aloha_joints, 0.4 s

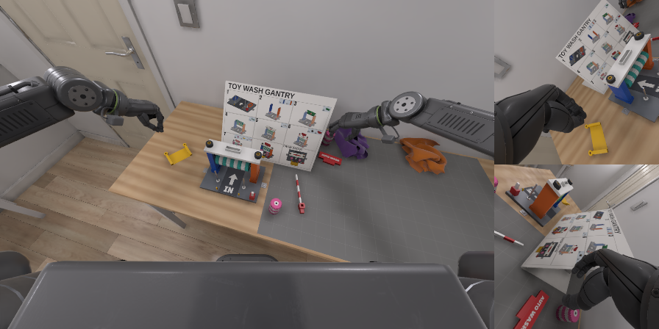R joints 96 69 -111 90 119 -42 -61, 547 -338 175, 18 -7 -98, 46 89 2, 39, tips 13 14 105, 20 65 105, 5 65 106, -8 34 55, -18 33 50. L joints 104 75 -105 113 91 -51 3, 499 280 255, -1 1 -100, -82 57 1, 0, tips 13 -38 103, 20 -43 106, 5 -43 105, -8 -35 50, -18 -34 45. Torso joints 745. Base. Head 0 56. Camera 124 0 623, 55 0 -83, 1 -100 0
[1.822, 1.306, -1.834, 1.969, 1.586, -0.888, 0.057, 0.00, 0.013, -0.038, 0.103, 0.020, -0.043, 0.106, 0.005, -0.043, 0.105, -0.008, -0.035, 0.050, -0.018, -0.034, 0.045, 1.668, 1.205, -1.935, 1.569, 2.080, -0.727, -1.070, 0.48, 0.013, 0.014, 0.105, 0.020, 0.065, 0.105, 0.005, 0.065, 0.106, -0.008, 0.034, 0.055, -0.018, 0.033, 0.050, 0.745, 0.000, 0.000, 0.000, 0.005, 0.985]

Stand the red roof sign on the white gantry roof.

[1.823, 1.305, -1.835, 1.970, 1.585, -0.890, 0.059, 0.00, 0.013, -0.039, 0.102, 0.020, -0.042, 0.105, 0.004, -0.042, 0.105, -0.008, -0.035, 0.050, -0.017, -0.034, 0.046, 1.337, 1.124, -1.844, 1.322, 2.308, -0.578, -1.500, 0.49, 0.012, 0.014, 0.105, 0.020, 0.065, 0.105, 0.005, 0.065, 0.106, -0.008, 0.034, 0.054, -0.017, 0.032, 0.050, 0.745, 0.000, 0.000, 0.000, 0.006, 0.985]
